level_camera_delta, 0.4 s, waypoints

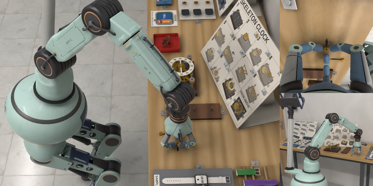R 81 1306 921, 0 100 1, -89 0 46, 22, tips 0 -19 133, 16 10 132, -16 10 132. Base. Camera 1315, -3 75 66, 100 4 0

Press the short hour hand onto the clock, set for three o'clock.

R500509500500500500499t500500500i500500500m500499500 B500500500
